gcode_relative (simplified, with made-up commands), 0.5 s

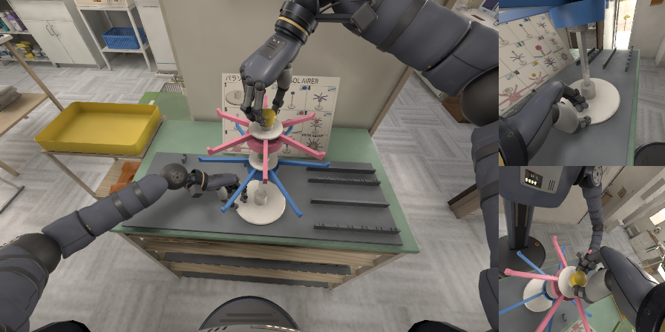R 470 -33 370, 0 0 -100, -61 79 0, 24, tips 14 25 124, 24 64 125, 6 64 125, -10 40 61, -21 40 55. L 456 32 40, -28 -44 -85, -65 74 -18, 15, tips 16 -29 125, 23 -59 125, 6 -59 124, -10 -41 61, -22 -40 55. Base. Head 0 51. Camera 125 1 628, 63 0 -78, 0 -100 0

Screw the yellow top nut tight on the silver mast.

T1 G91 G1 X0.5 Y-0.1 Z-0.1 A0.0 B0.2 C-55.0 S9.7
T1 M100 (thumb) 1.0 1.7 -1.1
T1 M100 (index) -0.1 -0.2 0.8
T1 M100 (middle) -0.1 0.2 0.5
T1 M100 (ring) 0.2 1.0 -3.9
T1 M100 (little) -0.7 0.1 -2.5
T2 G91 G1 X0.0 Y0.0 Z0.0 A0.0 B0.0 C0.0 S0.3
